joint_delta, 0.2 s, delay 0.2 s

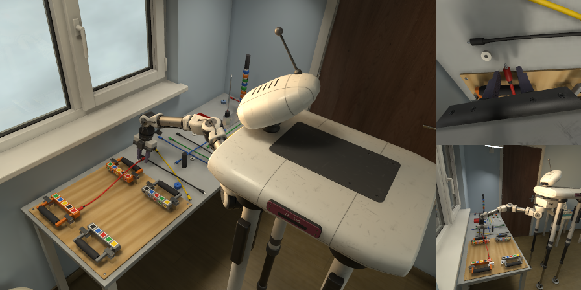R joints 44 94 -109 59 -65 72 91, 880 -141 57, 4 20 -98, -99 -14 -7, 34. Torso joints 579. Base. Camera -152 743 1155, 44 -67 -60, -80 -60 7

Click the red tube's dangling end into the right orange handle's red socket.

R500500500500500500500466 B500500500
